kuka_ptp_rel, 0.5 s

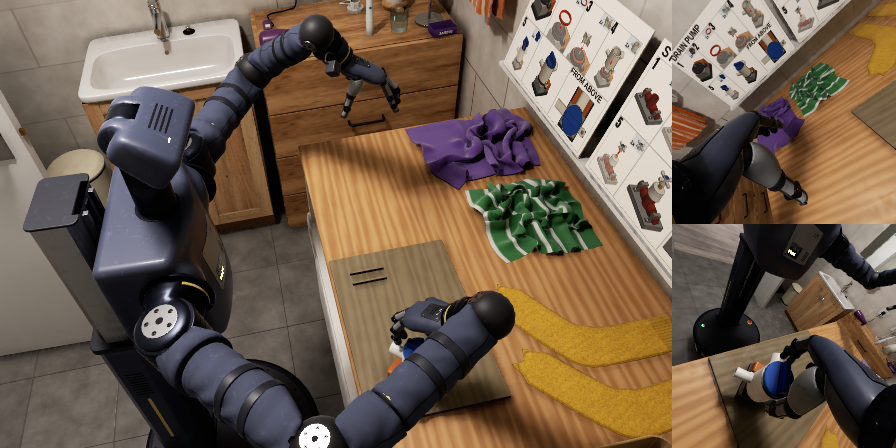R joints 103 52 -96 85 135 -97 -93, 477 -245 147, 0 2 -100, -63 77 2, 68, tips 15 5 124, 24 88 126, 7 88 125, -10 40 66, -22 39 59. L joints 96 63 -56 112 80 -101 44, 490 300 289, 0 0 -100, -100 0 0, 96, tips 15 12 123, 21 -106 124, 4 -106 125, -13 -107 122, -28 -104 102. Torso joints 630. Camera 307 -770 1050, 5 69 -72, 99 -14 -6

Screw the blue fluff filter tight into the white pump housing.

R: PTP_REL {A1 0.02, A2 -0.27, A3 -0.04, A4 -0.46, A5 0.22, A6 -0.50, A7 0.07}
R: GRIP(55.9)
R: SET_thumb({thumb_x 0.1, thumb_y 6.1, thumb_z 0.0})
R: SET_index({index_x 0.0, index_y -6.4, index_z 0.0})
R: SET_middle({middle_x 0.0, middle_y -7.0, middle_z 0.0})
